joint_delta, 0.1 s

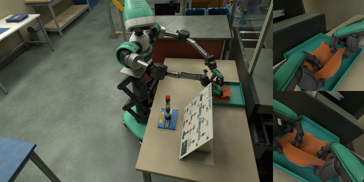R joints 97 24 -118 66 83 -30 45, 662 -84 879, -2 15 -99, 98 19 1, 16, tips 15 34 122, 23 65 124, 6 65 124, -10 40 63, -21 40 57. L joints 78 26 -89 65 82 -33 34, 647 20 882, -8 -43 -90, -97 22 -2, 30, tips 15 -24 124, 24 -70 126, 6 -70 125, -10 -40 66, -21 -39 59. Torso joints 278. Base. Camera 691 -1237 1922, -39 64 -66, 90 43 -12

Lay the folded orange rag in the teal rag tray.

R500498504496505497493514t500490502i500504501m500504501r500500503l500500503 L502498502497502497498501t500501500i500500500m500500500r500500499l500500500
